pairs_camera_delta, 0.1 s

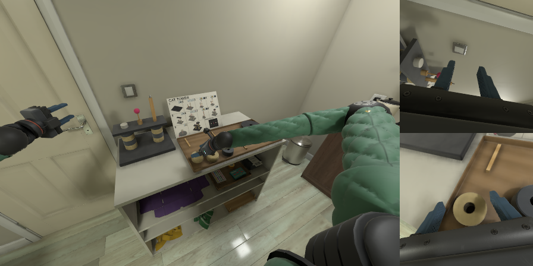R -14 106 790, -64 34 69, 51 -49 71, 86. L -569 -93 568, 6 -56 82, 0 -82 -57, 44. Base. Head -22 34. Camera 1467, 0 -82 -57

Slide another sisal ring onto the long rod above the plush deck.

R: position x=-3 y=+18 z=+14 rotation rx=+0.0 ry=+0.0 rz=+0.1 | L: position x=+0 y=+0 z=+0 | head pan=+0.1 tilt=+0.0
